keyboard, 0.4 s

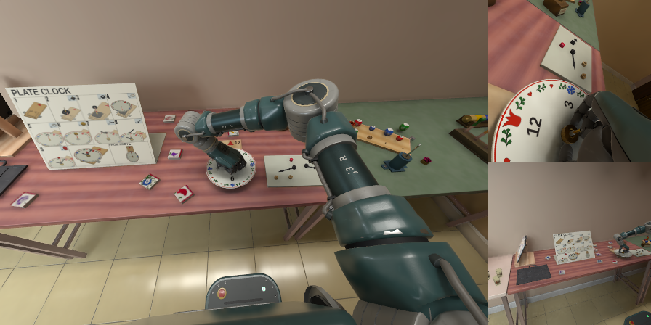R -50 503 367, -1 100 0, 98 1 -18, 17, tips 17 24 106, 17 69 108, 6 44 73, -10 40 63, -22 39 58. Base. Head -5 52. Camera 537, 0 79 62, 100 0 0

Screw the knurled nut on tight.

> d2 w2 q50 x1 ring 0 0 1 little 1 0 1
